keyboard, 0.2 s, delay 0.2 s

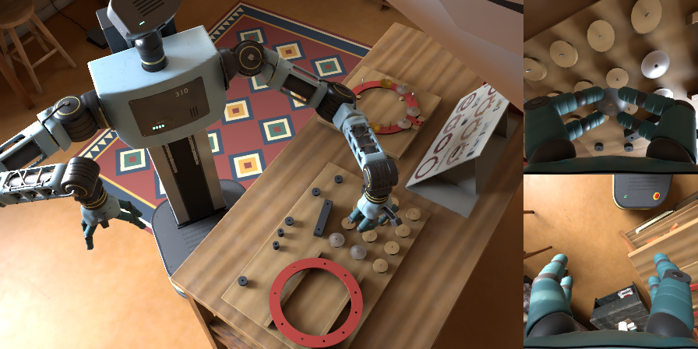R -439 1033 596, 0 100 0, 92 0 39, 112, tips 19 -66 131, 19 66 131, -19 66 131, -19 -66 131. L 214 1189 678, 1 100 -1, -85 1 -52, 15, tips 19 15 109, 19 -16 109, -19 -16 109, -19 16 109. Base. Camera 1248, -6 81 58, 100 7 0

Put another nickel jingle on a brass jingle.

L> d8 w48 q1 x15
